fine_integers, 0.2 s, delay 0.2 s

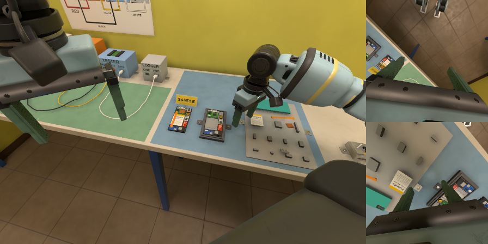R 485 -402 51, 0 1 -100, -21 98 1, 70. L 431 33 263, 0 0 -100, 0 100 0, 110. Base. Camera 191 -34 454, 64 -30 -71, -42 -91 0
48532,-40235,5102,-3296,31201,93,6999,43093,3337,26342,-15,31407,-20,11000,0,0,0

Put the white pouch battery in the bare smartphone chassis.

48352,-46806,4418,-12713,28645,23,6999,43103,3339,26300,-15,31413,-11,11000,-4,7,-1
